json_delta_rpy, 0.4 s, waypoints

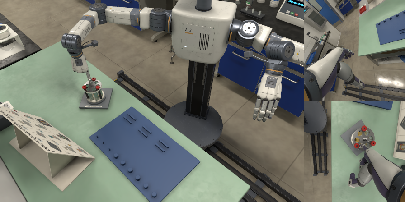R 352 -549 159, -62 -40 -67, 56 36 -74, 60, tips 15 17 107, 27 143 97, 5 41 64, -10 38 59, -21 38 54. L 448 330 258, 0 0 -100, -100 0 0, 96, tips 15 12 123, 21 -105 124, 4 -107 125, -13 -106 122, -28 -105 102. Base. Camera 1176 218 1008, -61 -29 -74, -37 93 -6

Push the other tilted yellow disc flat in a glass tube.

{"right": {"position": {"x": -0.1, "y": -0.1, "z": -11.3}, "thumb": {"thumb_x": 0.0, "thumb_y": -0.1, "thumb_z": 0.0}, "index": {"index_x": 0.0, "index_y": -0.2, "index_z": 0.2}, "middle": {"middle_x": 0.0, "middle_y": 0.2, "middle_z": 0.2}, "ring": {"ring_x": -0.3, "ring_y": 0.1, "ring_z": 0.2}, "little": {"little_x": 0.6, "little_y": 0.0, "little_z": 0.1}}, "left": {"thumb": {"thumb_x": 0.0, "thumb_y": 0.1, "thumb_z": 0.3}, "middle": {"middle_x": 0.1, "middle_y": -0.6, "middle_z": 0.0}, "ring": {"ring_x": 0.0, "ring_y": 0.5, "ring_z": -0.1}, "little": {"little_x": 0.0, "little_y": -0.1, "little_z": 0.1}}}
